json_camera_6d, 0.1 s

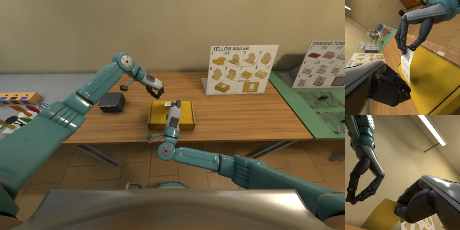R 6 -49 556, 3 -54 84, 33 -79 -52, 0, tips 15 41 123, 21 50 125, 4 52 124. L -84 -99 607, 0 45 89, -100 0 0, 0, tips 15 -42 124, 22 -51 125, 5 -49 125. Base. Head 0 55. Camera 592, 0 -58 -82
{"right": {"position": [0.006, -0.049, 0.556], "rotation": [-0.945, -0.290, -0.152, 0.325, -0.788, -0.522], "gripper": 0.000, "thumb": [0.015, 0.041, 0.123], "index": [0.021, 0.050, 0.125], "middle": [0.004, 0.052, 0.124]}, "left": {"position": [-0.084, -0.099, 0.607], "rotation": [-0.005, 0.891, -0.454, -1.000, -0.005, 0.001], "gripper": 0.000, "thumb": [0.015, -0.042, 0.124], "index": [0.022, -0.051, 0.125], "middle": [0.005, -0.049, 0.125]}, "base": [0.000, 0.000, 0.000], "head": [-0.001, 0.956]}

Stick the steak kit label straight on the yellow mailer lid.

{"right": {"position": [0.006, -0.040, 0.566], "rotation": [-0.945, -0.289, -0.151, 0.325, -0.789, -0.522], "gripper": 0.000, "thumb": [0.018, 0.047, 0.121], "index": [0.021, 0.046, 0.123], "middle": [0.004, 0.050, 0.123]}, "left": {"position": [-0.084, -0.099, 0.607], "rotation": [-0.003, 0.891, -0.454, -1.000, -0.003, 0.000], "gripper": 0.000, "thumb": [0.015, -0.045, 0.123], "index": [0.022, -0.048, 0.124], "middle": [0.005, -0.049, 0.125]}, "base": [0.000, 0.000, 0.000], "head": [-0.002, 0.956]}
